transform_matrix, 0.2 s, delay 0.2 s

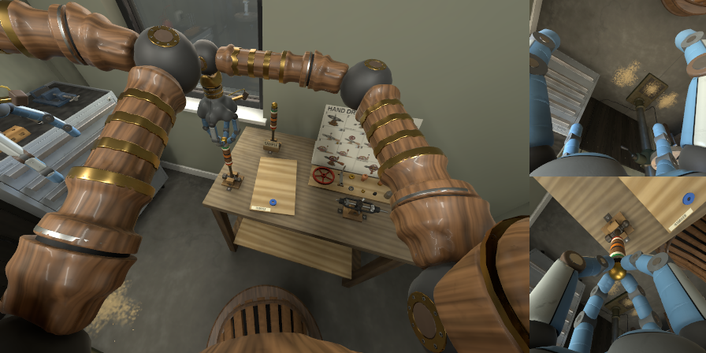R 694 91 276, 0 0 -100, -95 31 0, 22, tips 0 -21 179, 20 0 179, 0 21 178, -21 1 179. L 490 533 427, 5 1 -100, -56 -83 -4, 195, tips 0 110 179, 110 0 179, 0 -110 179, -110 0 179. Camera 113 -7 762, 61 -7 -79, -10 -99 0
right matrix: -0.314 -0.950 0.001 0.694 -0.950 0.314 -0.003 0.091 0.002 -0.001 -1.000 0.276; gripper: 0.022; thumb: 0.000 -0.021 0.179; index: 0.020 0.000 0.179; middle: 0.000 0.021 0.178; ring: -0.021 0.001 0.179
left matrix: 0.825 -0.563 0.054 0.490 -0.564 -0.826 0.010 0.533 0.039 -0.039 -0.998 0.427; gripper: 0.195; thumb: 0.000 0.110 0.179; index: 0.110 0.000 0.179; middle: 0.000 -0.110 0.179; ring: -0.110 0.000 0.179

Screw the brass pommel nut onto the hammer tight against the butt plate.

right matrix: -0.882 -0.472 0.001 0.694 -0.472 0.882 0.000 0.091 -0.001 0.000 -1.000 0.277; gripper: 0.007; thumb: 0.000 -0.014 0.175; index: 0.008 0.000 0.173; middle: 0.000 0.010 0.173; ring: -0.010 0.000 0.173
left matrix: 0.825 -0.563 0.055 0.490 -0.564 -0.826 0.011 0.533 0.039 -0.040 -0.998 0.427
